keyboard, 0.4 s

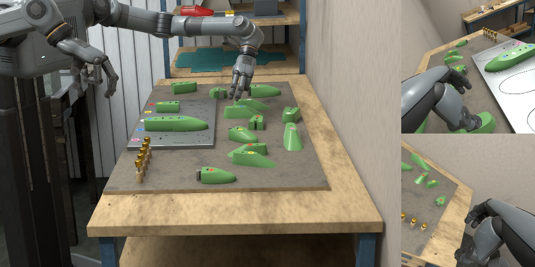R -267 345 1353, 1 100 0, 98 -1 -20, 55, tips 17 10 124, 27 82 125, 6 82 124, -13 41 66. L 91 529 1959, -30 95 -2, -1 1 100, 59, tips 17 -9 124, 27 -84 125, 6 -85 125, -13 -40 67. Base. Camera 634, -1 32 95, 100 4 0

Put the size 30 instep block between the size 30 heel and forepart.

R> x1 L> d25 f22 w19 j2
